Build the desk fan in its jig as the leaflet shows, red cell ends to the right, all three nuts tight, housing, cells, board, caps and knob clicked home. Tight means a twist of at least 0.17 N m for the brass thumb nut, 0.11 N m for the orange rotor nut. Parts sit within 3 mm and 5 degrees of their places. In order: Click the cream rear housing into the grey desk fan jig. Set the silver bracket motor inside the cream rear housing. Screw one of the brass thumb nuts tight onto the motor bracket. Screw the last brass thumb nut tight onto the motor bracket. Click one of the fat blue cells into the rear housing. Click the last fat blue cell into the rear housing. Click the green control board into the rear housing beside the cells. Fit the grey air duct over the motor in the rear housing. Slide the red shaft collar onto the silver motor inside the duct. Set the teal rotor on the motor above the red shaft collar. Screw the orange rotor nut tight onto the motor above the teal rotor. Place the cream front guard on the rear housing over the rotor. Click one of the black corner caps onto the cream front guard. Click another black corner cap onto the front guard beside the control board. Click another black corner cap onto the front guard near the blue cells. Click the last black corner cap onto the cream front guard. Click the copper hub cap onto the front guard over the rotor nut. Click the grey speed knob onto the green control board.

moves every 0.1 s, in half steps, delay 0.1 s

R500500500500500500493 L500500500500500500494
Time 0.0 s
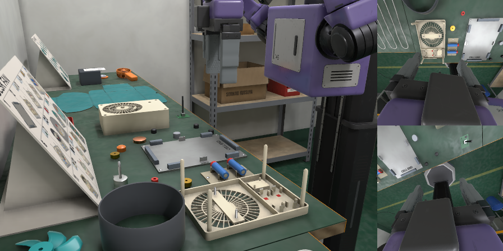C519 R518536513500600500483500599094e528470596 L515529401500600500483500598094e569450460

R494506507500508500500 L504506499500508500500
R485518519500524500485 L512518494500518500487
R471536538500544500500 L521536490500536500500
R458552556500566500486 L532552487500554500487
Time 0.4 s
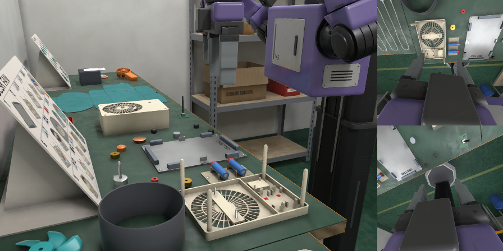C519 R516538516500600500495500600072e528471598 L516532400500600500492500600075e570450458

R450562567500580500500 L538564484500570500500
R445568571500586500485 L541570481500576500487
R444568573500588500500 L544572479500578500500e510494455
R444570573500588500486 L544574479500578500487
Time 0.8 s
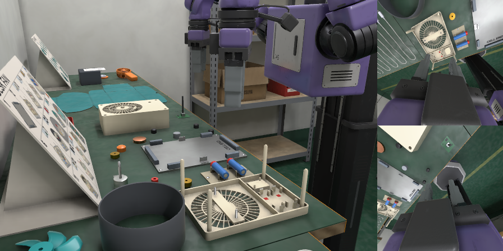C519 R506550528500600500543500590043e529477607 L523543397500600500534500594049e572448451

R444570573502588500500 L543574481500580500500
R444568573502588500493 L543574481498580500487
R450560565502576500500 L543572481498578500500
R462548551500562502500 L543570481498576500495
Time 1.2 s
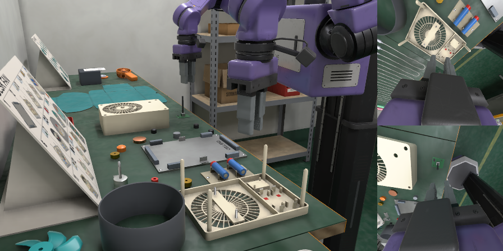C519 R497561540501600500582499557022e530484614 L530556393500600500574500568023e574448440

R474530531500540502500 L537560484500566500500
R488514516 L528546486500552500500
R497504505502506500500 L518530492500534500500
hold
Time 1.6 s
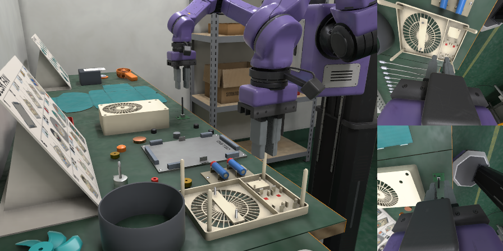C519 R494565544500600500591500542022e530487617 L536565391500600500592500539018e576449431

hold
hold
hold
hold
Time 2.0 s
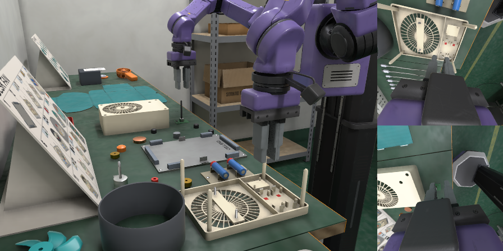C519 R494565545500600500591500542022e530486616 L536566391500600500593500537018e577449430

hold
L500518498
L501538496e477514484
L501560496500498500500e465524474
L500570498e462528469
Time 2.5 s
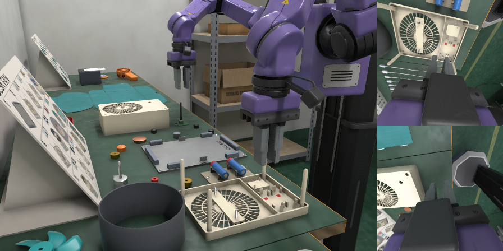C519 R494565545500600500591500542022e530486616 L536570390500600500593500537018e573451428

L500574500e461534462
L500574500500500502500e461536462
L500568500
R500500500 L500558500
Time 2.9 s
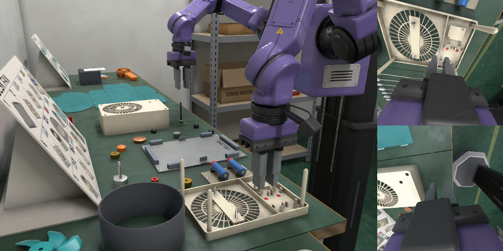C519 R494565545500600500591500542022e530486616 L536583390500600500593500537018e566457422

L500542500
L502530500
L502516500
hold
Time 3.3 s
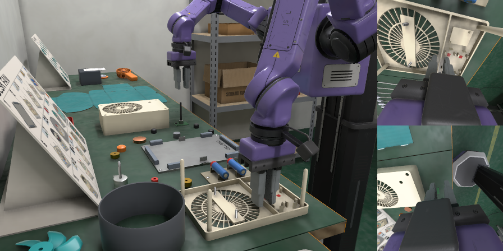C519 R494565544500600500591500542022e530486616 L536590390500600500593500538018e564461418

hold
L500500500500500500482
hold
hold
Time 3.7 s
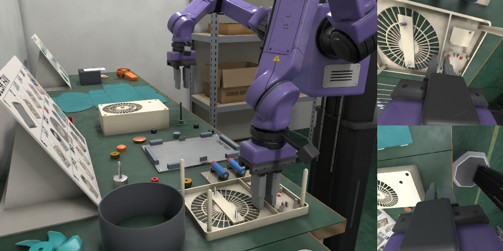C519 R494565544500600500591500542022e530486616 L536591390500600500593500538006e564461418

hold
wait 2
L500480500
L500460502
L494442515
